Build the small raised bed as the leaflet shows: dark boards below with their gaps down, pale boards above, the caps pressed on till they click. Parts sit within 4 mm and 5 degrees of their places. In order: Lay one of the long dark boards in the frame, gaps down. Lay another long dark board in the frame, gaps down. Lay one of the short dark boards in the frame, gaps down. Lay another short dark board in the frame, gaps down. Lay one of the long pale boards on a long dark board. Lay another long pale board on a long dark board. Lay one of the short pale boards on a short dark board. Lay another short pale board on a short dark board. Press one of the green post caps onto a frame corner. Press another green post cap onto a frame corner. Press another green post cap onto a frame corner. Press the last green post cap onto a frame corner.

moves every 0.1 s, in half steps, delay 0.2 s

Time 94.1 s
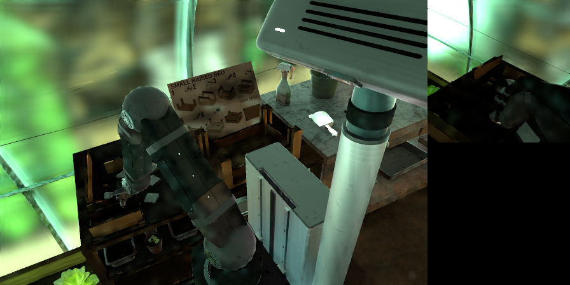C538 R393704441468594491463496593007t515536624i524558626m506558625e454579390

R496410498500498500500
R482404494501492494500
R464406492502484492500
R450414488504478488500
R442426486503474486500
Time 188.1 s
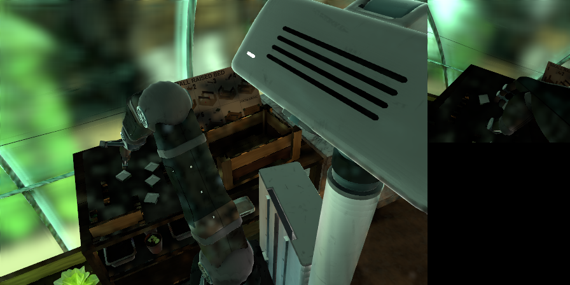C538 R401672459465594494485501599036t515521625i523572626m506572625e466571376

R496510482500498500500 B500500500
R489522460500494500500
R481534434500490500500
R477546418500486500500
R475552410500484500500
R474552408500484500500
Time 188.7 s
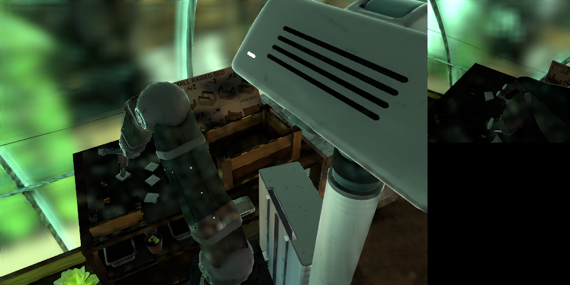C538 R398678449466594492480501598036t515521625i523572626m506572625e465570373

R472556409500482500500
R474558415500484500500
R481552439498488501500
R489542462498494501500
R494524483500496500500
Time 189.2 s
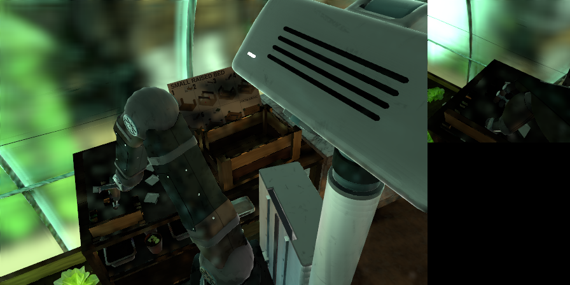C538 R393692426467594487465501594036t515521625i523572626m506572625e458572372

R498508492500498500500
R498500497
hold
hold
hold
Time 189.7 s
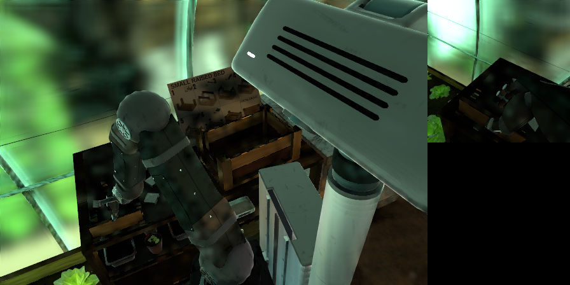C538 R392697423467594486463501593036t515521625i523572626m506572625e456573373

hold
R498514501t500507500i500495500m500495500
R498530501
R498536501i500494500m500495500
R498532501t501504499i500498499m500498499
R500528500t501508498i500496499m500496499
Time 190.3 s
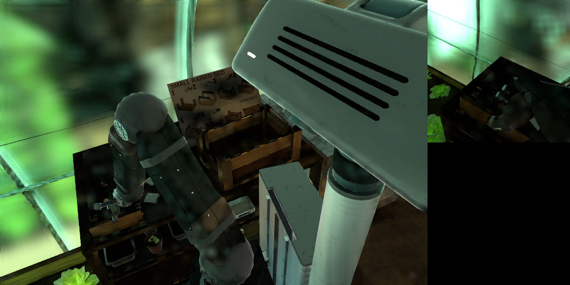C538 R391703423468594486463501593024t515528625i523566626m506567625e453576376

R500524500t500500499i500499500m500499500
R500516500t500498501
R500504500
hold
hold
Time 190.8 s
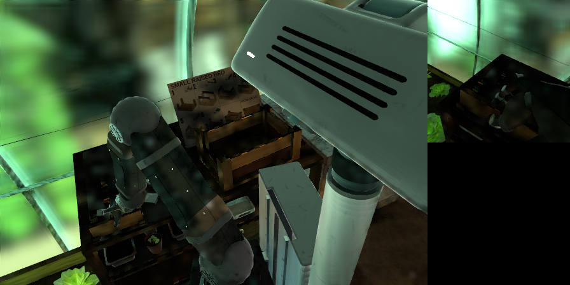C538 R391707423467594486463501593022t515529625i524565625m506566625e450579379

Rt500506499i500495500m500496500
hold
Rt500506500i500495500m500495500
Rt500504500i500495500m500495500
Rt500503500i500495500m500495500
Rt500499500i500499500m500495500
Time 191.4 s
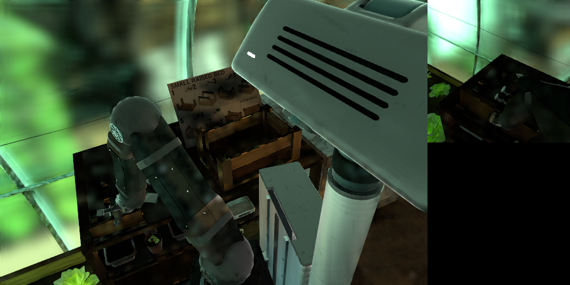C538 R391707423467594486463501593011t515534625i524559626m506560625e450579379

Rt500505499i500498499m500499499
Rt501512496i499495498m500497498
Rt502519493i499492497m500495496
Rt502518493m499493496
Ri498491497m499492497
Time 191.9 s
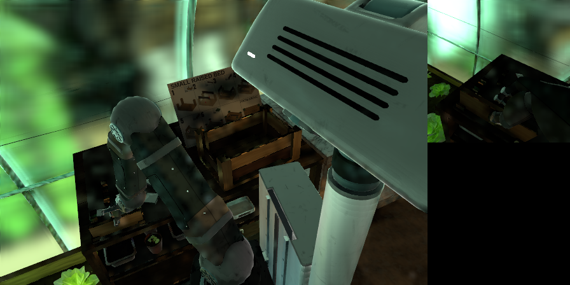C538 R391707423467594486463501593008t515535624i524558625m506558625e450579379

hold
hold
R500480500t501516494i498490496
R500456500
R500428500
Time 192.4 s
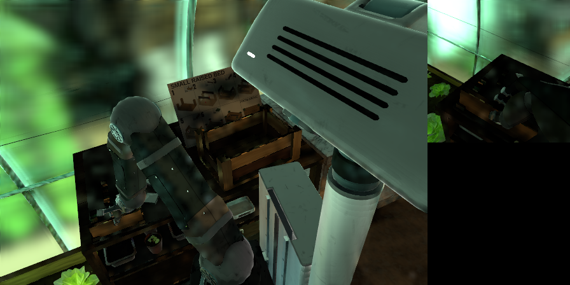C538 R391705423468594486463501593007t515536624i524558626m506558625e451578378

R499410503
R491410524501500497500
R483424548502500496500
R476440571501500494500
R473450585503500493500
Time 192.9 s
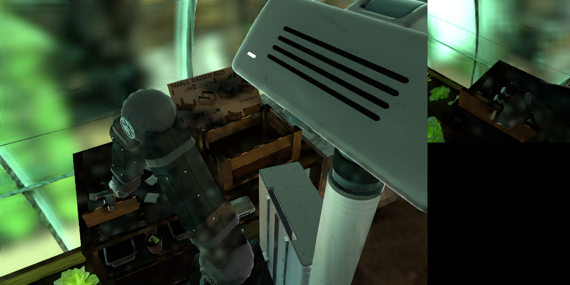C538 R390685428469594487463501593007t515536624i524558625m506558625e461570369

R471458591503500493500
R471464591505498492500
R471464593505498492500
R472464595504498495500
R473464594504498495500
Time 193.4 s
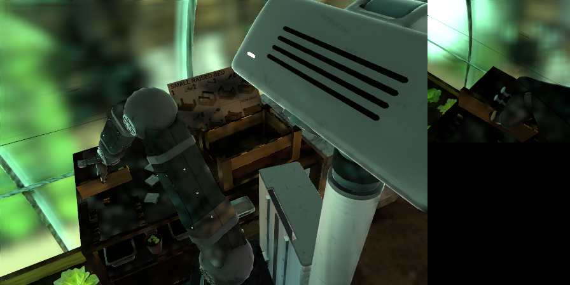C538 R382674449475596489462501593007t515536624i524558625m506558625e458574377

R471464593504498495500
R472466592503496493500
R474468587503496493500
R479474569505498497500
R487482548503498498500
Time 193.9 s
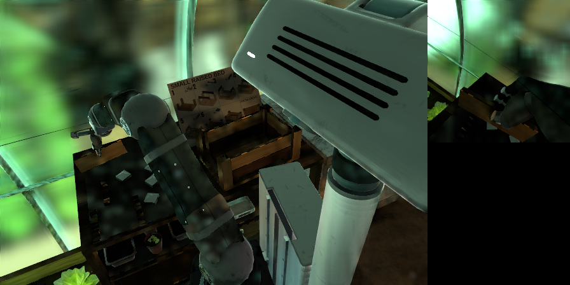C538 R375665474482598491460501592007t515536624i524558625m506558625e451586390

R493488523
hold
hold
hold
R501500502 B499500500
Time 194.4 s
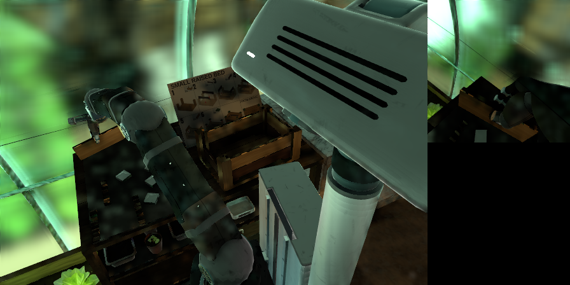C538 R372662482483598492459501591007t515536624i524558625m506558625e449590394

B495500502
B489500505
B483500507
B477500509
B471500511
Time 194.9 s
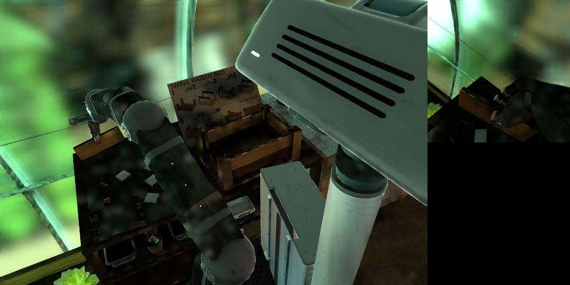C538 R374662481483598492458500591007t515536624i524558625m506558625e452590394

B466500514
R502498499t503516494m500492495 B461499516
B456499519
B451499519
B447499521
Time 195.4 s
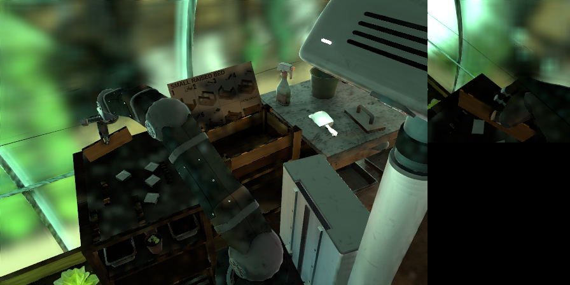C538 R384662478484598491453500588007t515536624i524557625m506558625e468590395

B442499524
B439499526
R499500498 B435498528
B433498529
B431498528
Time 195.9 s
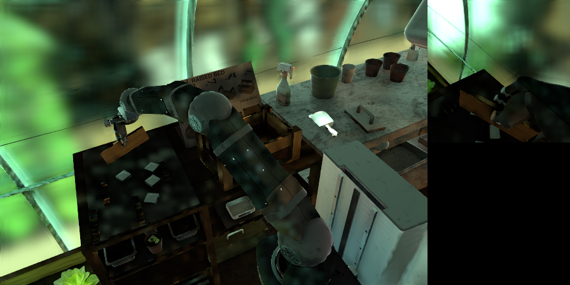C538 R402662474485598490446500584007t515536624i524557625m507558624e494590399

B429498529
B427498531
B426498531
B425498531
B425498532
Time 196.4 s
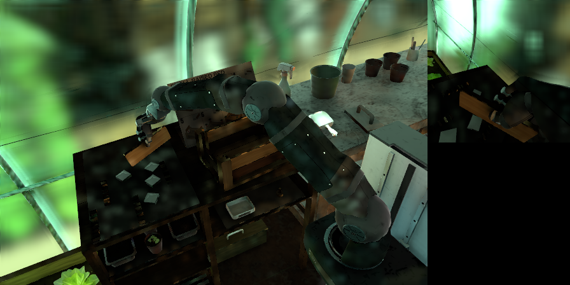C538 R425662471486598488437500577007t515536624i524557625m507558624e526590407

B424498532
B426498531
B427498531
B429498530
B431498529
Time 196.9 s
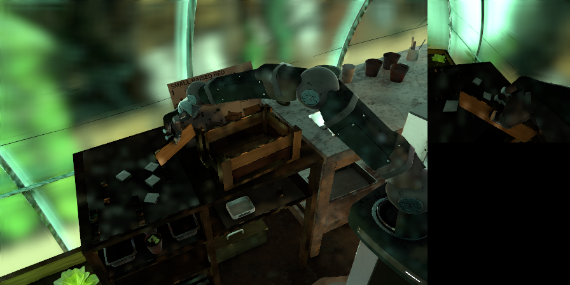C538 R452662471487598486427500569007t515536624i524557625m507558624e557590419

B435498527
B437498526
B440498524
B444498523
B449499521
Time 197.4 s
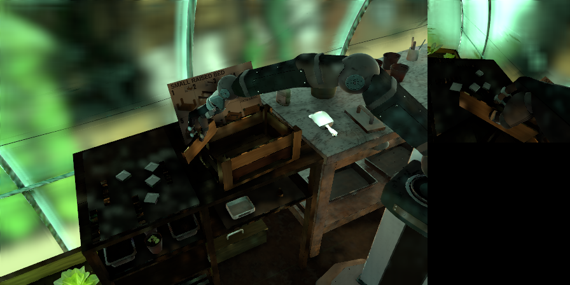C538 R471662473489598485421500561007t515536624i524557625m507558624e583590432

B454499518
R501500502 B458499517
B463499516
R500498500 B468499513
B474499510
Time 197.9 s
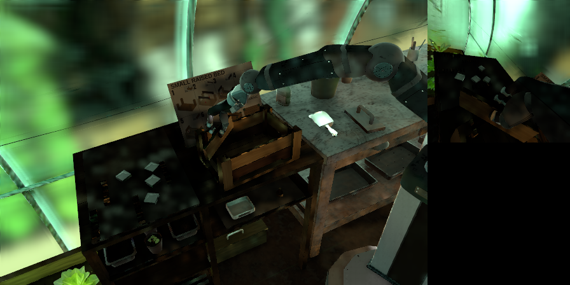C538 R488662477490598484416500555007t515536624i524557625m507558624e601590443

B480499507
Rt502517494m499493497 B486500505
B492500503
hold
hold
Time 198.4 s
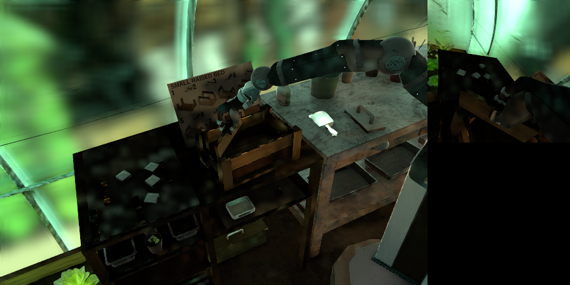C538 R494662479490598484415500553007t515536624i524557625m506558624e607590448

R509498504 B500500500
R521496508500502500500
R520502509
R509512504
R503514501500500500500
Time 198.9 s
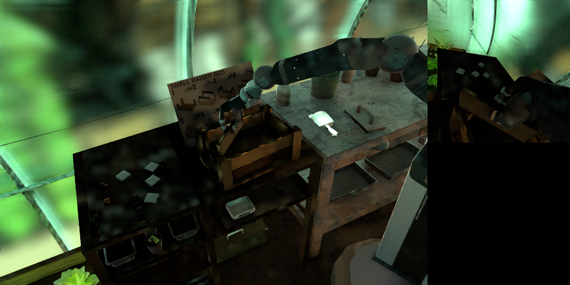C538 R497662481490598484416500554007t515536624i524557625m506558624e609588449

hold
hold
hold
R500500500
hold
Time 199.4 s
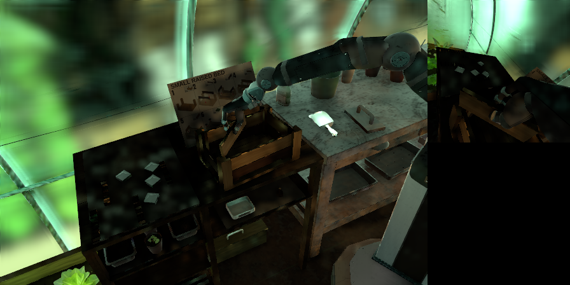C538 R498664481490598484416500554007t515536624i524557625m506558624e609588449

hold
R499514503498502501500
R498528504
R493524504503496498500
R489508505510488496500
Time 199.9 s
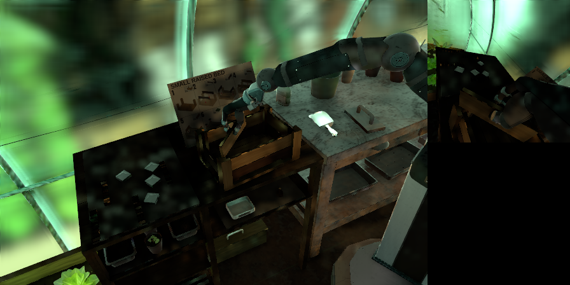C538 R497667481490598484416500554007t515536624i524557625m506558624e609589449

R489500505513482494500
R487500506515478493500
R486500504516476492500
R485502502516476492500
R485502502515476493500
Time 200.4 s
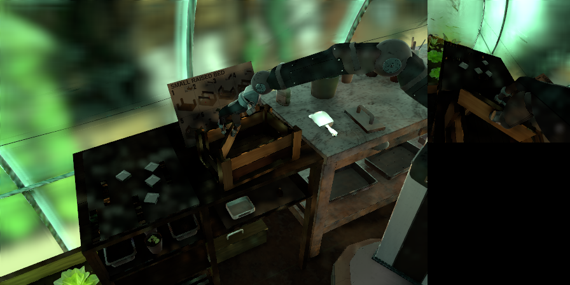C538 R494668483498600496407499538007t515536624i524557625m506558625e605593450

R485502502516478495500
R485500502517476497500
R485502502517476497500
R485502502517478497500
R487502501517478497500
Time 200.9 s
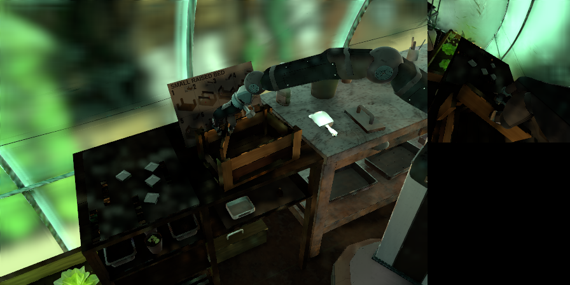C538 R490668484501599511401499517007t515536624i524557625m506558625e601598450

R486502499518478498500
R486500499518478498500
R487502498518478498500
R487504498519478500500
R486502497520478502500
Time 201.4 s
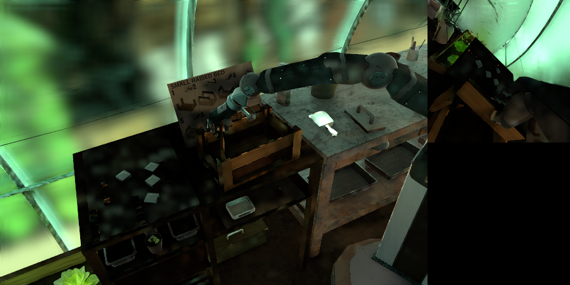C538 R486669484499597524400500498007t515536624i524557625m506558625e599601450

R488502496520478502500
R488502496518478503500
R488504496519480505500
R491504496519480505500
R491502496520480506500
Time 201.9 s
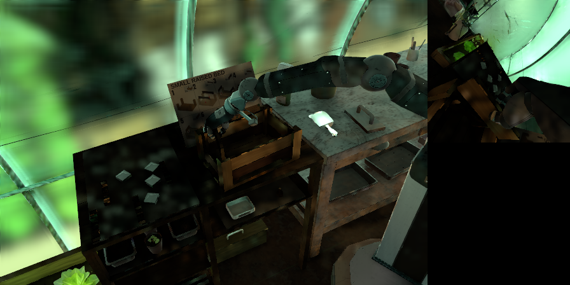C538 R482669483489590541403499476007t515536624i524557625m506558625e598602448

R490502495520480506500
R491504494520482506500
R492504495521482508500
R492504495522482510500
R492504495522484510500
